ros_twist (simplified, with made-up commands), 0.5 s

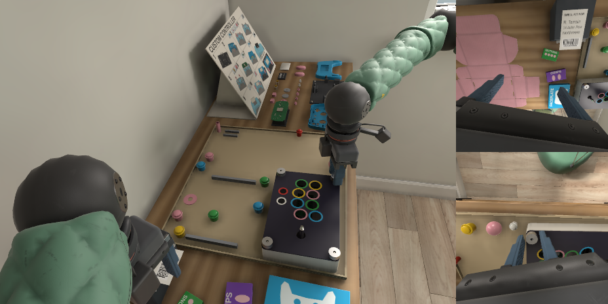R 630 -116 871, 0 0 -100, -51 86 0, 31. L 742 394 1043, 0 0 -100, 0 -100 0, 110. Base. Camera 514 461 1447, 46 -61 -65, -84 -52 -11

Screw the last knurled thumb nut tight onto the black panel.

right_twist: {linear: {x: 0.000, y: 0.001, z: 0.000}, angular: {x: 0.00, y: 0.00, z: 0.80}}
right_gripper: {position: 0.031}
left_twist: {linear: {x: 0.000, y: 0.000, z: 0.000}, angular: {x: 0.00, y: 0.00, z: 0.00}}
left_gripper: {position: 0.110}
cmd_vel: {linear: {x: 0.000, y: 0.000}, angular: {z: 0.000}}
